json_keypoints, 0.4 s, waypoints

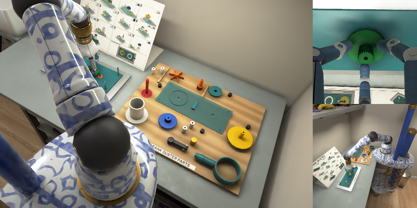R 444 390 43, 1 -1 -100, 48 88 0, 44, tips 0 -30 147, 26 15 147, -26 15 146. Base. Camera -103 -179 785, 56 24 -79, 48 -87 7
{"arm": {"points": [442.5, 390.9, 163.4, 428.2, 362.0, 43.4, 458.9, 418.4, 43.3], "thumb": [0.0, -30.4, 146.6], "index": [25.9, 14.8, 146.9], "middle": [-26.1, 15.0, 146.4]}, "base": [0.0, 0.0, 0.000]}

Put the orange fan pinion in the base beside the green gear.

{"arm": {"points": [444.7, 386.0, 184.5, 430.1, 356.6, 64.5, 461.3, 414.0, 64.4], "thumb": [0.0, -30.2, 146.8], "index": [26.3, 14.8, 146.9], "middle": [-26.3, 15.1, 146.4]}, "base": [-0.1, 0.2, 0.000]}
